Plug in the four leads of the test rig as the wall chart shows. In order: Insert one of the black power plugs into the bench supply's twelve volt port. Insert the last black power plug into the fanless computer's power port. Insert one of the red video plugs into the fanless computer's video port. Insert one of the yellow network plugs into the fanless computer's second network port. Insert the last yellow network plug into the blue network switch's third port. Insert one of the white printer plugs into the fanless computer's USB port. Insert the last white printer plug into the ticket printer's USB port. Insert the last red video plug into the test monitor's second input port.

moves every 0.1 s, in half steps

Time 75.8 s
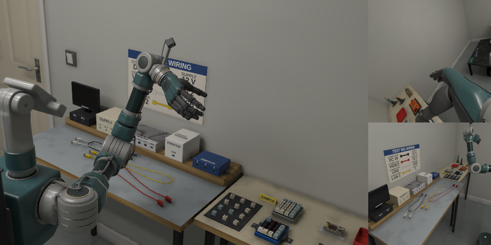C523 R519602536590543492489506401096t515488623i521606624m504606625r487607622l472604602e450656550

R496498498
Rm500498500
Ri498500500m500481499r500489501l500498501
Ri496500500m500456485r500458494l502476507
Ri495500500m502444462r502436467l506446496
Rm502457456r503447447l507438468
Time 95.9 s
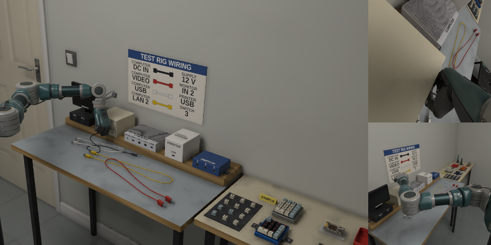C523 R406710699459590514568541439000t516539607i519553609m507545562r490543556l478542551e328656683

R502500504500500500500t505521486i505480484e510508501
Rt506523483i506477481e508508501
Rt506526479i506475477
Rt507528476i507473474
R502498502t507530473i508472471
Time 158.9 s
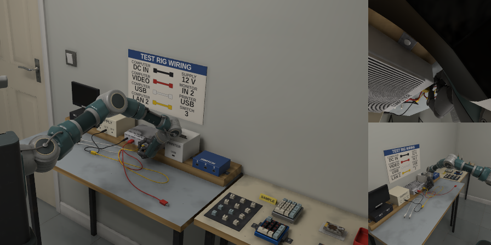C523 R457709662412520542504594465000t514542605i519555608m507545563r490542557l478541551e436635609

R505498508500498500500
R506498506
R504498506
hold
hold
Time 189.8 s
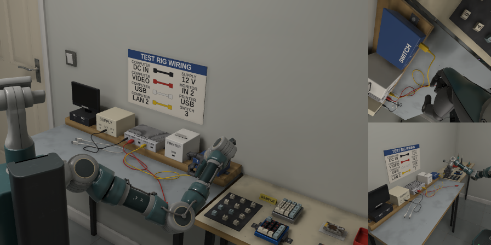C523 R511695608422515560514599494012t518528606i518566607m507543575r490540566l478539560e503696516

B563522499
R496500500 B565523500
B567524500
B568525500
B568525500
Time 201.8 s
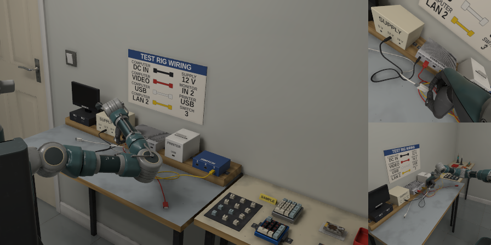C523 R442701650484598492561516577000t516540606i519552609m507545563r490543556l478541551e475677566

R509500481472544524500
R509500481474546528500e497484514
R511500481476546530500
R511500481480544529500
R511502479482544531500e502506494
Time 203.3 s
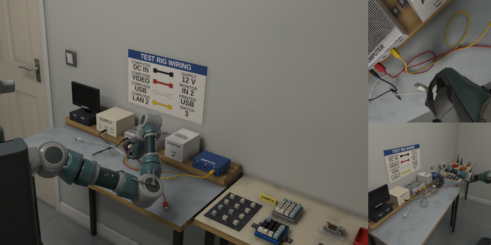C523 R447702636417538540536592486000t516540606i519552609m507545563r490543556l478541551e477691546

R516528495514540531500
R518532505512532525500
R519530513509524517500
R515524515507514510500
R511516511504508504500
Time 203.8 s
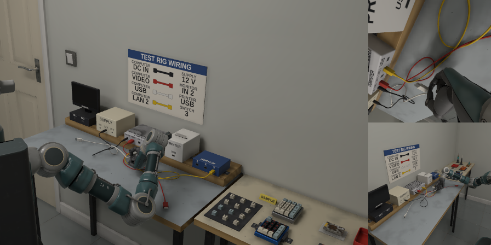C523 R452708639423519561516598489000t516540606i519552609m507545563r490543556l478541551e471704537

R507506508502504502500
hold
R498500500
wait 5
R496498500
hold
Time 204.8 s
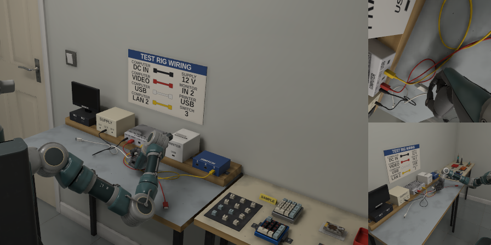C523 R453709640424519562515598489000t516540606i519552609m507545563r490543556l478541551e470705537

hold
hold
R504500506494494504500
R513502513489486511500
R522506523483478517500
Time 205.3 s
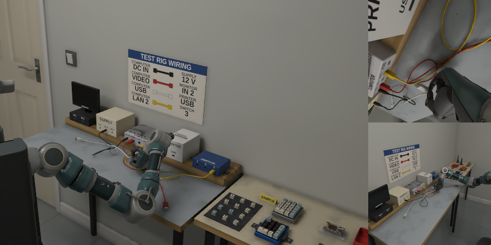C523 R454709641420518557512598486000t516540606i519552609m507545563r490543556l478541551e471703541

R526506526481476519500
R522502525487482513500
R513498515494490504500
R504498506498496500500
hold
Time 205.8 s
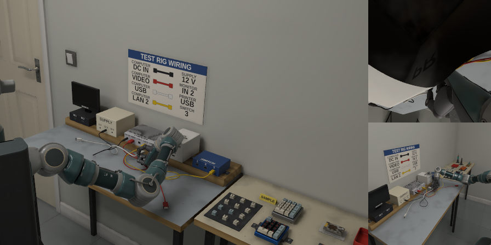C523 R458710646411515544505597477000t516540606i519552609m507545563r490543556l478541551e473695553

R500498498500502500500
hold
hold
hold
R516500525500500502500
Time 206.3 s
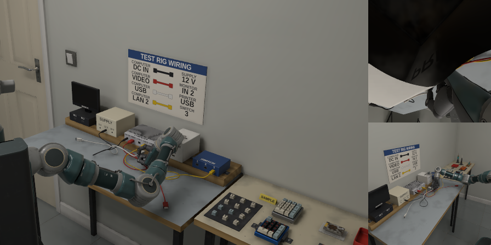C523 R458710646412515545505597477000t516540606i519552609m507545563r490543556l478541551e473695553

R531502548502498504500
R531500546502498504500
R520500527
R509498513
R504498506
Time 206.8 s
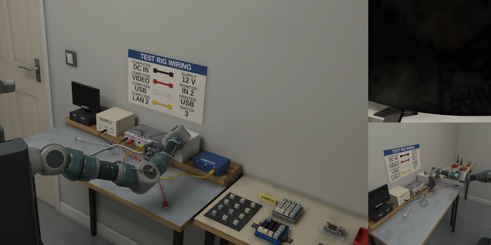C523 R465710655411512544502598478000t516540606i519552609m507545563r490543556l478541551e472688563

R502498504
R502498504
R505498508
R507498510
hold
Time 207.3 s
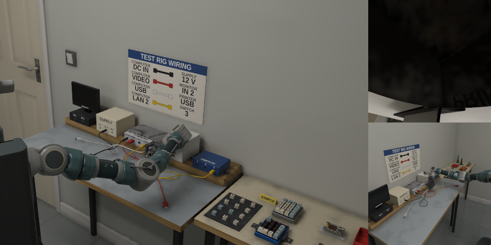C523 R466710656411512544502598478000t516541606i519553609m507545563r490543556l478541551e472686566

hold
hold
R505500510
R507500516498498500500
R509498519
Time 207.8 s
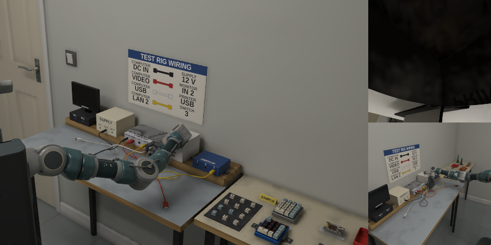C523 R466710657412512546502598478000t515541606i519554609m507545563r490543556l478541551e472686566

R511498521t508528474i509469469
R511498519
hold
R503502508
R496502502
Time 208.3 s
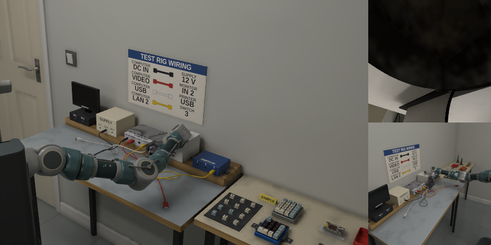C523 R467710659414513550503598480000t512543606i519555609m507545563r490543556l478541551e471686566

R494504496
R491502491496486502500
hold
R494500494496490504500
hold
hold
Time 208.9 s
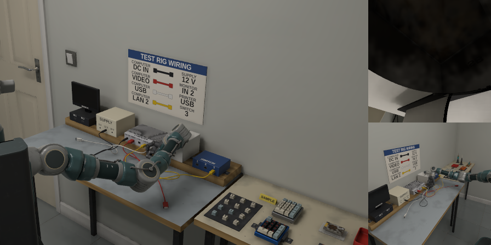C523 R467710658413513548503598479000t514543606i519555609m507545563r490543556l478541551e472687565

R498500498t509526476i508470472
R500500502t507519483i506476480m500499502r500499501l500500501
Rt505502495i502494493m500498507r500498505l501498505
Rt504488501i499509499m500500508r500499506
Rt504486502i498512500m499501507r500499505l501498507
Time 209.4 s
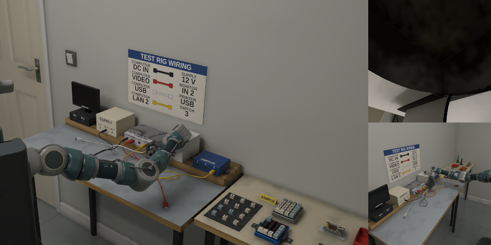C523 R467710658413513548503598479000t515539605i520555607m507544569r490541561l479540555e472687565

Rt504486503i498513501m499500506
R504500496t501493501i499506501r500500502l500500503
R511498487t500499500i500501500m500499502r500500502
R524494476r500500502
R534490466
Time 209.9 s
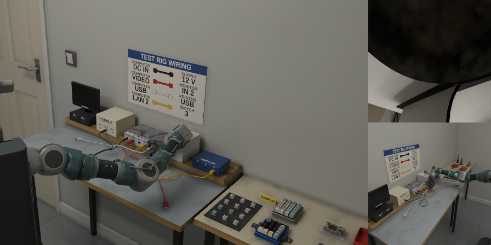C523 R470710657414514548504598480013t518527607i518566608m506543574r490541565l478539560e472687564

R529478454r500499501e512480493
R516464447r500499501e514488477
R496450440e519494459
R482444439e519500451
R483454453
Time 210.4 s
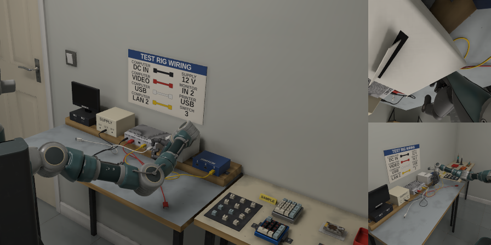C523 R473700643412513545503597478012t518528607i518566608m506543574r490540566l479539560e477686554

R488470471
R493486486
hold
hold
B501500500
B504502498
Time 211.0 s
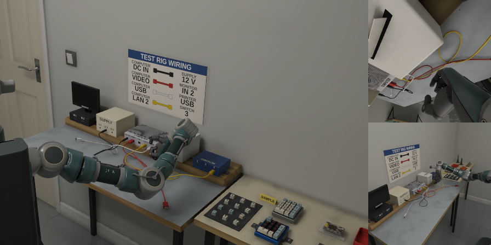C523 R472696639411512545502598478012t518528607i518566608m506543574r490540566l479539560e477687552

B510505496
B518508493
B526511490
B533514487
B539517484
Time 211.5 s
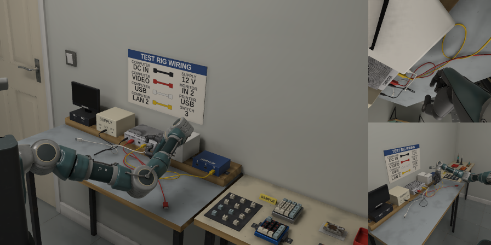C523 R467696642413512547502598478012t518528607i518566608m506543574r490540566l479539560e469687554

B545519482
B550521479
B554523478
B558525476
B562526475
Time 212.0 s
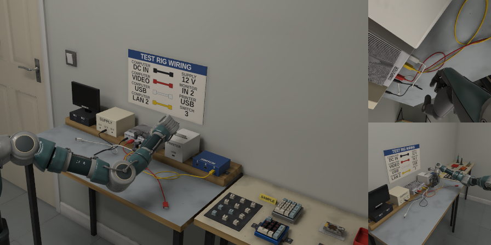C523 R453696650417512554500598478012t518528607i518566608m506543574r490540566l479539560e448687563

B565527473
B566528473
B567528473
B567528473
B566528473
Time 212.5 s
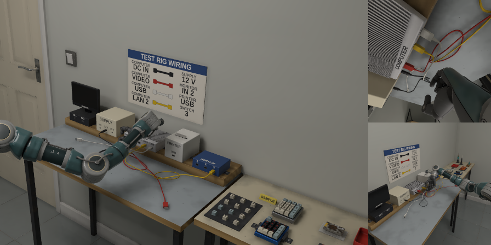C523 R436696663422512562498598478012t518528607i518566608m506543574r490540566l479539560e423687576

B564527474
B562526475
B559524476
B554523477
B549521480
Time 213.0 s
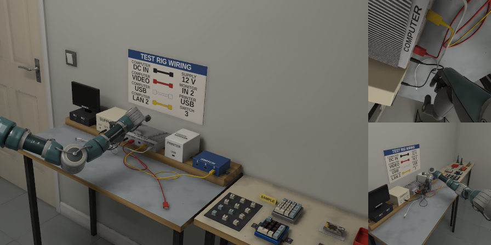C523 R422696676429512569496597478012t518528607i518566608m506543574r490540566l479539560e401686590

B543519482
B538516485
B531514487
B525511490
R498498496 B517508493
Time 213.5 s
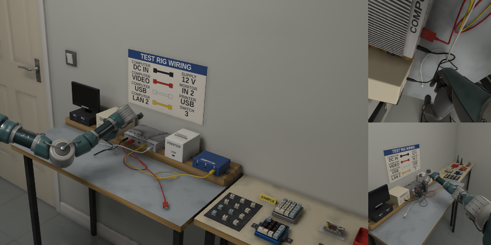C523 R414696684432512573495597478012t518528607i518566608m506543574r490540566l479539560e388686600

B510504496
hold
hold
hold
hold
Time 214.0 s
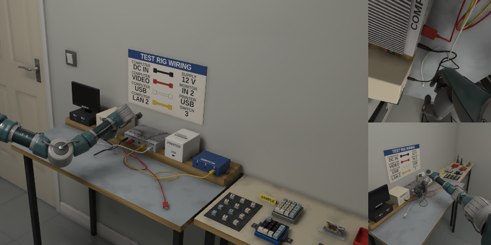C523 R413696685433512573494598479012t518528607i518566608m506543574r490540566l479539560e387687601

hold
hold
hold
R496498502498494496500t500501500i500498500
R494498504493486492500t500503499i500497499
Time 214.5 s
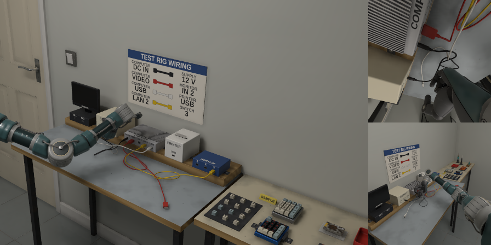C523 R413696685433512573495597478012t518528607i518566608m506543574r490540566l479539560e387686601

R489498509489472485500t500501500i500499500
R485498513486462477500
R483498517486454471500
R481498517486450467500
R479496517488448465500
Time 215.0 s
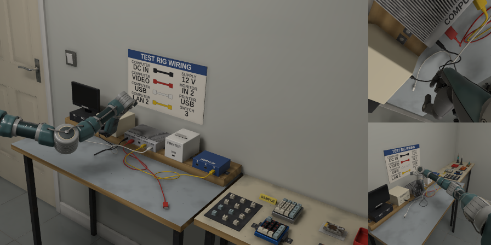C523 R409697687417536542525592471010t518529607i518565608m506543574r490540566l479539560e391674612

R477496518492450465500
R477498518496450464500
R477500516497450462500
R475498516501450462500
R473498516503450464500
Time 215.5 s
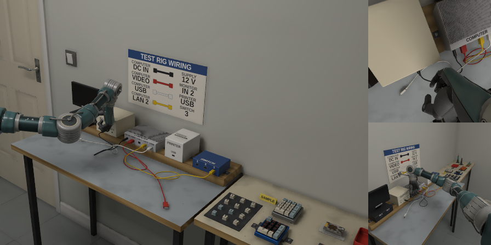C523 R404697691424565501564576489010t518529607i518565608m506543574r490540566l479539560e391667619

R475498514507450463500
R475498512510450465500
R473498510514452467500
R473500510516452467500
R473500510520452469500
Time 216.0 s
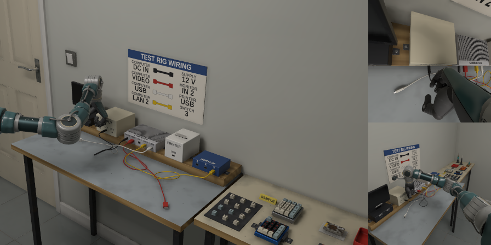C523 R399698694454586480581550529010t518529607i518565608m506543574r490540566l479539560e391668617

R473500510522452470500
R474500508524452472500e494540470
R474500506526452474500e492546465
R474502506529452478500e491542457
R476504504531454480500
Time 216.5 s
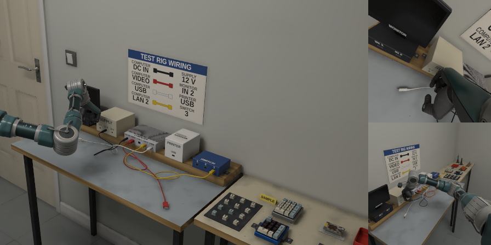C523 R393699697485598487567519572010t518529607i518565608m506543574r490540566l479539560e390677608

R476512504533454482500
R474524504533454486500
R476538504531458490500
R480546505530464492500
R484542503524472494500
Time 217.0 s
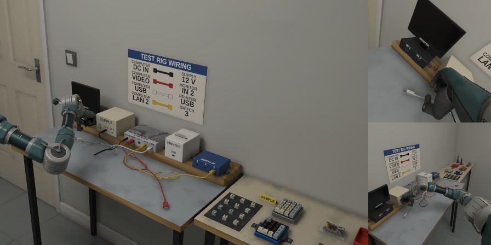C523 R388707699498599513534488593010t518529607i518565608m506543574r490540566l479539560e384691593

R490530503516482497500
R494514500
hold
R498500500
Re502494498
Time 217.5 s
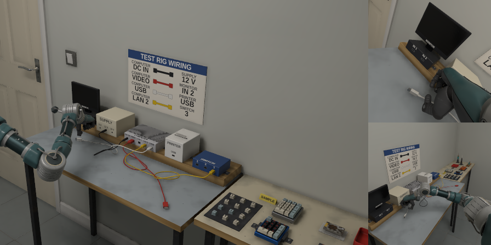C523 R387711700498598520527481595010t518529607i518565608m506543574r490540566l479539560e381695589

hold
hold
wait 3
R500500498500498500500
hold
hold
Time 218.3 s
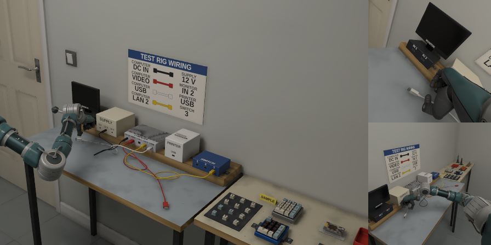C523 R387711699498598520526482595010t518529607i518565608m506543574r490540566l479539560e381694589

hold
R498512502
R498528506
R499544508
R499552510
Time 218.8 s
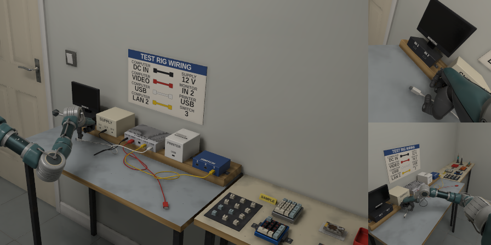C523 R387715700498598520526482595010t518529607i518565608m506543574r490540566l479539560e380695589

R497548508
R496536504
R496524502
R496514500
R496508500
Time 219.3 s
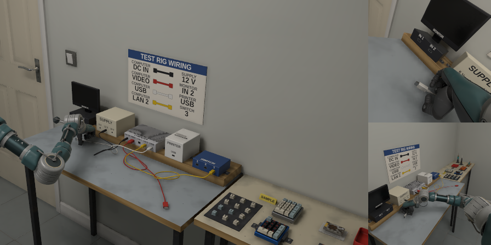C523 R387725702498598520526481595010t517530606i518565608m506543574r490540566l479539560e379698588

R498508500500502500500
Rt501499500
hold
R498506500t501501500i500497500
R498502500t500504501i500495500
R498500502
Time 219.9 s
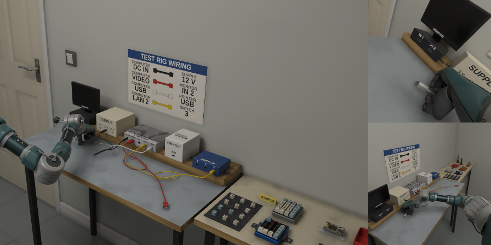C523 R387725702498598519527482595008t517530606i518563608m506543574r490540566l479539560e379698589

R498498502i501495500
Rt501503500i501495500
Ri501495500
Rt500502500i500495500
Rt500502500i501495500
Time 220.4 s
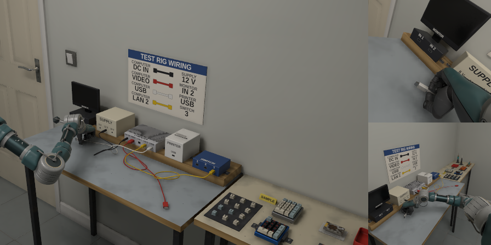C523 R387725702498598520527482595000t518535607i519556608m506543574r490540566l479539560e379698589

Rt499503500i500495500
Rt500503500i500499500
Rt501511493i502488492m500500499r500500499l500500499
R498496500t504523483i506478481m500500497r500500497l501500497
R498492500t505530474i507472472
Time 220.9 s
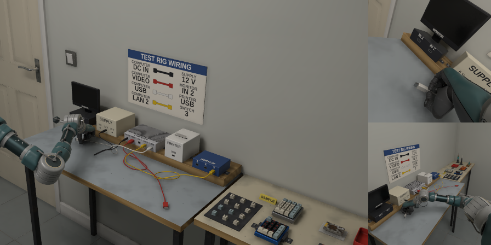C523 R387725702498598520527482595000t518538606i519552608m506543573r490540565l478539559e379698589

R496476500t505529476i507473474m500500497r500500497
R498462498m500500497r500500497l501500497e512482505
R498442498m500500497
R498428500m500500497r500500497
R498420500i507472474m500500497r500501497l500500498
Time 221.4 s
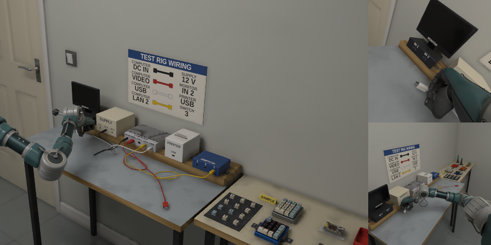C523 R387713702498598520527481595000t518540605i519552607m506543568r490540560l479539555e382694591

R498424500
R498442500m500500497r500501498l500501498
R498464498
R498482498t505528477m500501498r500501498
hold
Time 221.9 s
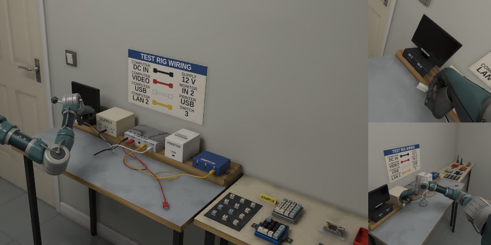C523 R387700702498598520527481595000t518540605i519553607m506544564r490541557l479540552e384691594

Rm500501498l500501499
hold
Rt505526478i507472475r499501499
Rt505524481i507474478l500501500
Rt504522483i506475480m500500501r499501500 B498499500
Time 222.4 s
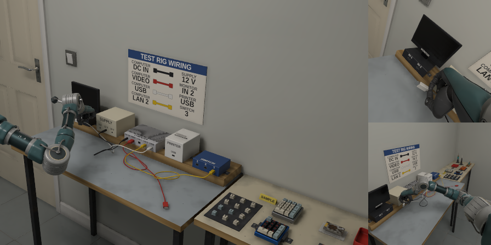C523 R387700702498598520527481595000t517541605i519553608m506545562r490542556l478541551e384691594

Rt504520486i506477483m500500502r500501501l500500501 B494495500
Rt503517488i505480485 B488489500
Rt503515490i504482487m500500502r500500502l501499501 B481483500
Rt502513492i503484489m500500502r500499502l501499502 B474477500
Rt502511494i503487492m500499503r500499502 B468472500
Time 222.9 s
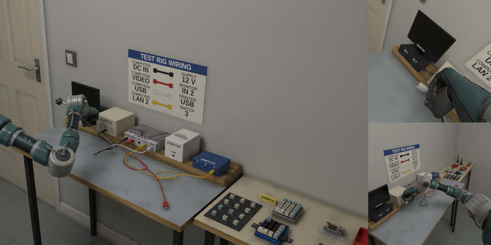C523 R395700697498598520527482595000t517539606i519552609m506545565r490542558l479541553e392691589

Rt501509495i502488493m500499503r500499502l500499502 B462467500
Rt501510494i502488492 B458463500
Rt502511494i503487491m500500502r500500501 B454460500
Rt502512493r500500501 B451457500
B449455500
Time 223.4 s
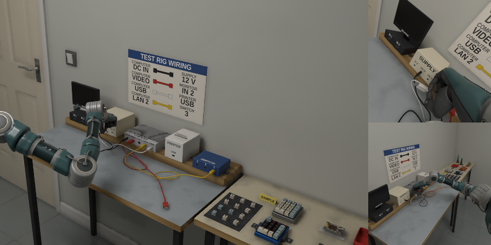C523 R420700680498598520527482595000t517539606i519552609m506544568r490541560l478540555e417691572

Rt502513493i503486490 B447453500
B446453500
Rt502514492i503485489 B447453500
Rt502515491i503484488 B449455500
B451457500
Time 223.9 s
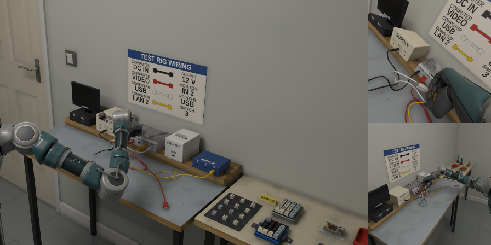C523 R449700661498598520527481595000t517539606i519552609m506544569r490541561l478540555e449691551

Rt502516490i503483487m500500499r500500499 B453459500
B457462500
Rt503517489i504482486 B461466500
B467471500
B473476500
